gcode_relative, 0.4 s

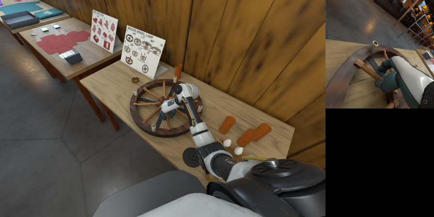R 482 -210 847, 2 1 -100, 25 97 1, 13, tips 14 32 124, 23 61 125, 6 60 126, -10 43 55, -22 42 51. Base. Camera 68 -29 1503, 58 -21 -78, -34 -94 0

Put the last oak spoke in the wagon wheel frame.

G91 G1 X0.1 Y-0.4 Z-5.4 A0.0 B0.0 C0.0 S0.2
